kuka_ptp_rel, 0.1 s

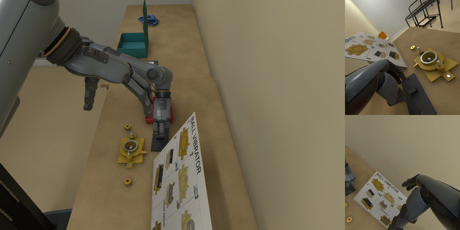R joints 75 73 -30 112 -101 101 -129, 484 -149 473, 0 0 -100, 100 0 0, 96, tips 17 -13 122, 29 106 123, 6 107 125, -18 107 121. L joints 48 48 -52 81 102 -69 -68, 580 153 73, -1 -1 -100, 10 99 -1, 32, tips 16 -23 124, 26 -71 125, 6 -71 125, -13 -40 67. Torso joints 753. Base. Camera 552 -531 778, 9 73 -68, 99 -13 -1

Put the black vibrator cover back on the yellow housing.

R: PTP_REL {A1 -0.11, A2 0.03, A3 -0.01, A4 -0.13, A5 -0.03, A6 -0.12, A7 -0.15}
L: PTP_REL {A1 -0.03, A2 -0.24, A3 0.05, A4 -0.39, A5 0.05, A6 0.00, A7 -0.43}
L: GRIP(31.7)
